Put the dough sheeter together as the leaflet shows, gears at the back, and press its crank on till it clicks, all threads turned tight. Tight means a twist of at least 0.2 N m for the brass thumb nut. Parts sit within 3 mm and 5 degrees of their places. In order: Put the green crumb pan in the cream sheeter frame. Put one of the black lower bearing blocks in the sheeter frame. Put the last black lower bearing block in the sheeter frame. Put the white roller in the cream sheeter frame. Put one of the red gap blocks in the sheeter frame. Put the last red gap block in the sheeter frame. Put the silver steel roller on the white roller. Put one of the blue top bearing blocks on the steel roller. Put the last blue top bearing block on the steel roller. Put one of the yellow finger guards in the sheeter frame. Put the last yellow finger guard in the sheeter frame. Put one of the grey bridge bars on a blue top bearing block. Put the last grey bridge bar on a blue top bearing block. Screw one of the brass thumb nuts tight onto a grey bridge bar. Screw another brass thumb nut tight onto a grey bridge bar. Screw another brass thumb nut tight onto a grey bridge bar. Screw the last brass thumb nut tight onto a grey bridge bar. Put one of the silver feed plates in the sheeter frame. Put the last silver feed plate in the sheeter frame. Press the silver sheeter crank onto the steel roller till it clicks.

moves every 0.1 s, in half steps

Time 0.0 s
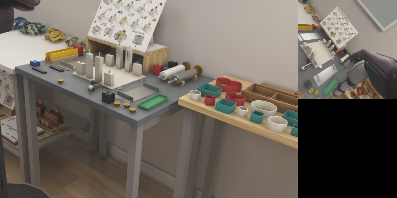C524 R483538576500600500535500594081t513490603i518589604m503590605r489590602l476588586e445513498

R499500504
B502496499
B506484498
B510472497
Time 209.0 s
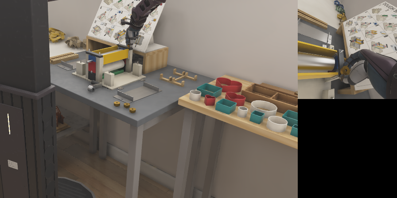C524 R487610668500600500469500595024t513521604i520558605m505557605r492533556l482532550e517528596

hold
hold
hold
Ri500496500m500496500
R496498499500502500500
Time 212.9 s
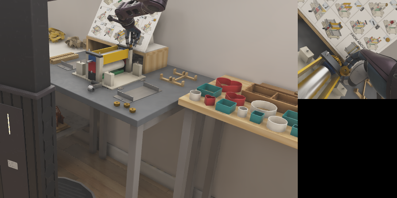C524 R488610668500600500547500588031t511517604i521560605m504561605r492536548l482535543e513542594

Rt502496500r500499503l501498505
Rt501499500i499501500r500499506l500499503
Ri499500501m501501501
Rr500499504l500500501
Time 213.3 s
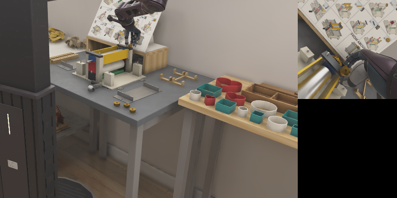C524 R488610668500600500547500588037t512514604i520563605m505563605r492534554l482533547e513542594

Rr500500502l500500501
hold
Rr500500501l500500501
Rl500500501
Rl500500501
R498488499l501500502
R498470499
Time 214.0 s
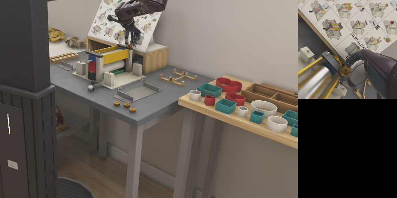C524 R488610668500600500547500588037t512514604i520563606m505564606r492534556l482533549e513542594

R496452488500498500500
R495440468500494500500
R494456442500490500500
R494492414500488500500
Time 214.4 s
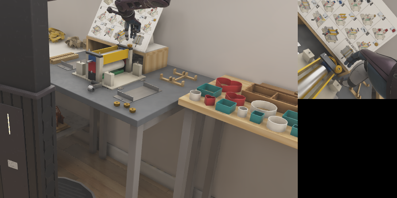C524 R487599662500600500543500590037t512514604i520563606m505564606r492534556l482533550e517537588

R494520399498486499500
R493528395498484499500
R493530396500484500500e511476421
R490530398500484500500
